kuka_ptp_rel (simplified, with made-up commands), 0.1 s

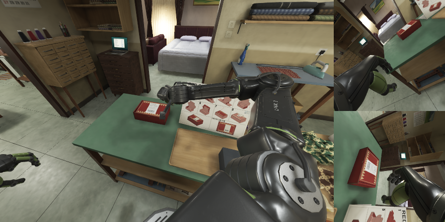R joints 109 71 -112 126 35 -69 42, 501 -347 1038, 30 -52 -80, 94 30 16, 48, tips 15 16 124, 21 79 126, 4 79 125, -12 80 122, -27 80 109. L joints 110 68 -126 99 -47 28 131, 515 274 975, 17 -19 -97, -63 74 -25, 40, tips 15 -19 124, 24 -74 125, 6 -75 126, -10 -40 66, -22 -39 59. Torso joints 434. Base. Head -35 41. Camera 91 -48 1411, 61 -44 -66, -58 -81 0

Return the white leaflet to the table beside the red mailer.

R: PTP_REL {A1 1.82, A2 3.09, A3 1.75, A4 0.68, A5 2.90, A6 -2.01, A7 -0.65}
R: GRIP(47.0)
R: SET_thumb({thumb_x 0.1, thumb_y -4.2, thumb_z 0.0})
R: SET_index({index_x 0.0, index_y 2.3, index_z 0.0})
R: SET_middle({middle_x 0.0, middle_y 1.6, middle_z 0.0})
R: SET_ring({ring_x 0.0, ring_y -2.4, ring_z 0.0})
L: PTP_REL {A1 -0.04, A2 -0.02, A3 0.03, A4 -0.05, A5 0.04, A6 0.01, A7 -0.04}
L: GRIP(40.6)
